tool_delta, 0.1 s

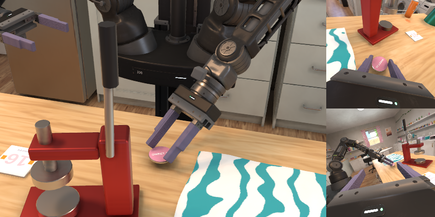R -294 373 925, 87 7 -49, -50 8 -86, 110. L -3 531 662, -61 63 -47, -61 0 80, 53. Camera 567, 0 54 84, 100 0 0

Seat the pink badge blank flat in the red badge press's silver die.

R500500500500500500500 L533507504508500494490
